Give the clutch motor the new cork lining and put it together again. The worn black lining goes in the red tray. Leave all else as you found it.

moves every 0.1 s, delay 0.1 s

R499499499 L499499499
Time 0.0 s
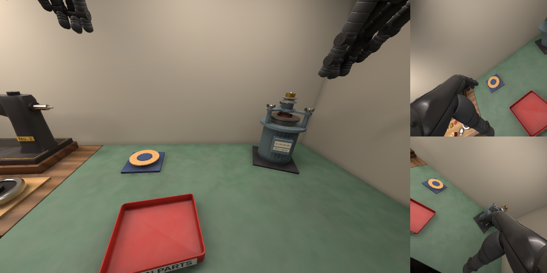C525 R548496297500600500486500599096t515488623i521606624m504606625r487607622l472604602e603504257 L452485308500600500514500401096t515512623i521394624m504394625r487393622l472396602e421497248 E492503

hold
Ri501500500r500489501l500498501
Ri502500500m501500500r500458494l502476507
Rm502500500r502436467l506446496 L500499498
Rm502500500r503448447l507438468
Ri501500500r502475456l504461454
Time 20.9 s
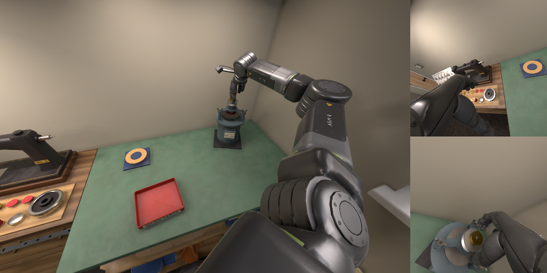C541 R537587431500600500508500600060t515509624i524584625m507584625r490541565l479539559e579546341 L380558300500600500570500428096t515512623i521394624m504394625r487393622l472396602e380531207 E456540

R496498485
R490498491
R484499493i499498500
R481498490i499497500m500494499
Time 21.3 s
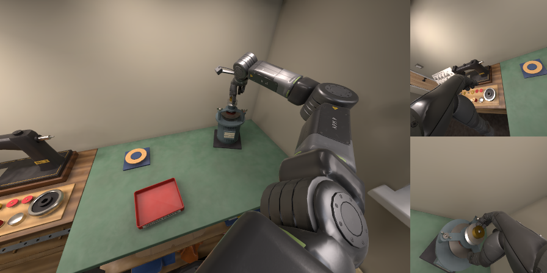C541 R536587427500600501509499600064t515509624i525587625m506589626r490541566l479539560e582548339 L380558300500600500570500428096t515512623i521394624m504394625r487393622l472396602e379531207 E456540

R484498486m500491499
R491498483m500488499
R500498483m499486499
R509499485m499487499
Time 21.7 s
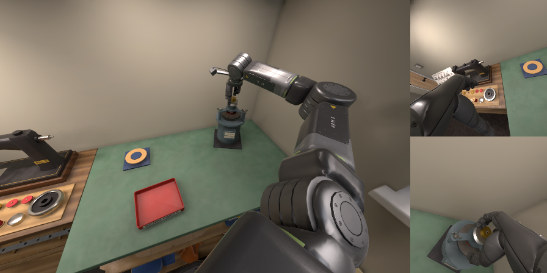C542 R530587423500600501508499600063t515509624i524584625m507591625r490541566l479539560e582547339 L380558300500600500570500428096t515512623i521394624m504394625r487393622l472396602e380531207 E456540

R516500489m498490499
R520500494
R522501498m498500500
R521502500m499505501
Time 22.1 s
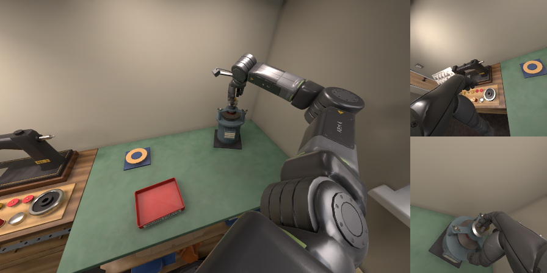C541 R534586420500600501508499600056t515509624i524584625m507575624r490541566l479539560e586550337 L381558300500600500570500428096t515512623i521394624m504394625r487393622l472396602e380531208 E456540

R520502503m499506501
R520501507i499506500m500506501
R516501512i499510501m501505501
R510502515i499513501
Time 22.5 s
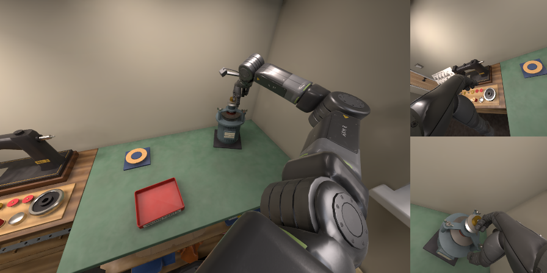C541 R541586420500600501507499600054t515509624i524575625m505581625r490541566l479539560e589552336 L380558300500600500570500428096t515512623i521394624m504394625r487393622l472396602e380531208 E456540

R501501516i500514501
R491500514i501512500
R484499508
R482498503i501498500e489489506
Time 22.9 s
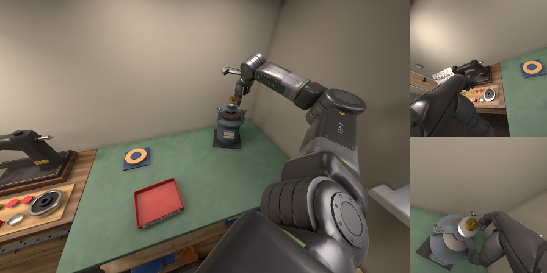C541 R542587426500600500508500600062t515509624i523589626m507584625r490541566l479539560e585550337 L380558300500600500570500428096t515512623i521394624m504394625r487393622l472396602e379531208 E456540

R482497499i501495500e490489506
R483497498i501493500e491493506
R481497495i501493499e492496505
R481498491i500494500
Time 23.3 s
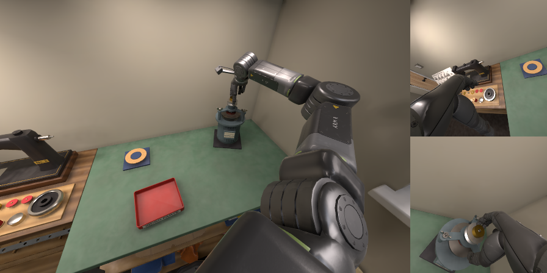C541 R536587427500600500509500600065t515509624i524589625m506589626r490541566l479539560e582547339 L380558300500600500570500428096t515512623i521394624m504394625r487393622l472396602e379531207 E456540

R484498486m501491499
R491498482i500500501m501488498
R501498482i500501500m500487498
R510498485m499488499
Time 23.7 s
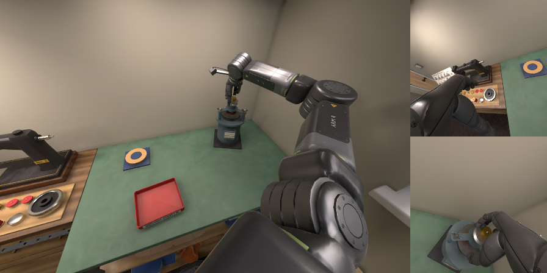C542 R530587423500600500508500600062t515509624i524583625m508590625r490541566l479539560e582546339 L380558300500600500570500428096t515512623i521394624m504394625r487393622l472396602e380531207 E456540

R516499490m498493500
R519500495
R521501498m498501500
R522501499m498505501
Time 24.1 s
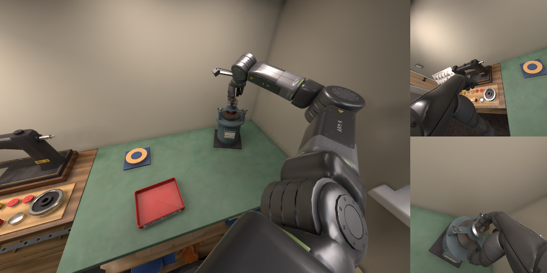C541 R535586420500600501507499600055t515509624i524584625m507575624r490541566l479539560e587550337 L381558300500600500570500428096t515512623i521394624m504394625r487393622l472396602e380531208 E456540

R522502502m498508501
R522502507i498505500m498507501
R518502512i498509501m500505501
R511502515i499513501
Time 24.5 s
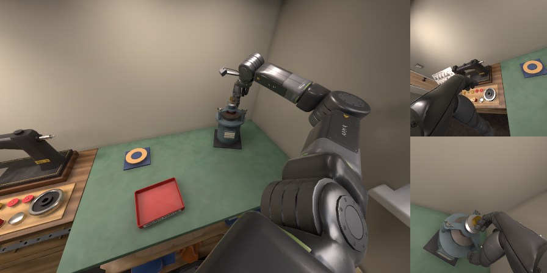C541 R541586420500600501507499600054t515509624i524575625m505582625r490541566l479539560e589552336 L380558300500600500570500428096t515512623i521394624m504394625r487393622l472396602e380531209 E456540

R501501516i500514500m502501500
R491500514i501512500m501500500
R485499509i501508499
R482498503i501501500
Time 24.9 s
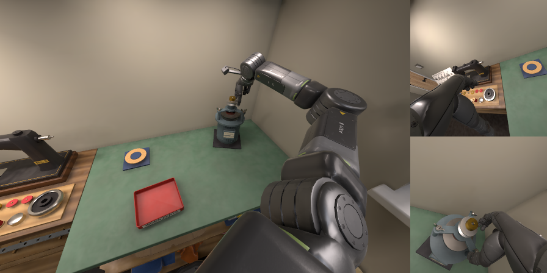C541 R542587426500600500508500600062t515509624i522588625m506584625r490541566l479539560e585550337 L380558300500600500570500428096t515512623i521394624m504394625r487393622l472396602e379531208 E456540

R482497499i501497500
R483498498i501494500
R482498495i501493500
R481498491i500494500m502495499
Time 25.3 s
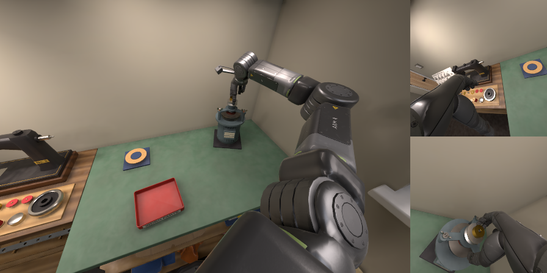C541 R536587427500600500509500600065t515509624i524589625m505589626r490541566l479539560e582547340 L380558300500600500570500428096t515512623i521394624m504394625r487393622l472396602e379531207 E456540

R484498486i500498500m502491499
R491498482m501488499
R501498482m499487499
R510498485m499489499
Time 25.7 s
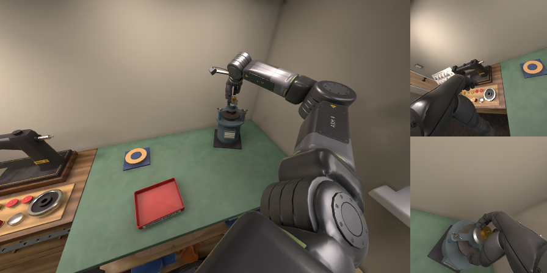C542 R530587423500600500508500600063t515509624i524584625m508589625r490541566l479539560e582547339 L380558300500600500570500428096t515512623i521394624m504394625r487393622l472396602e380531207 E456540

R517499490m498493499
R521501495m498498500
R522502498m498501501
R522502500m498506502
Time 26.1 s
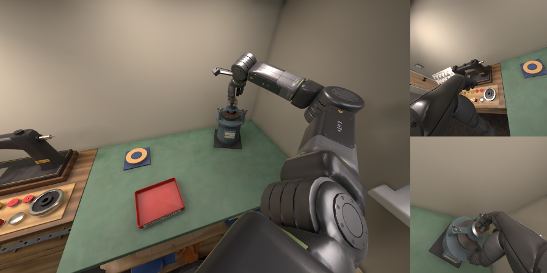C541 R534586420500600501507499600056t515509624i524584625m507575623r490541566l479539560e586550338 L381558300500600500570500428096t515512623i521394624m504394625r487393622l472396602e380531208 E456540

R522502502m498508502
R522502507m499508501
R518502512i498509501
R511502516i499513501m501502500
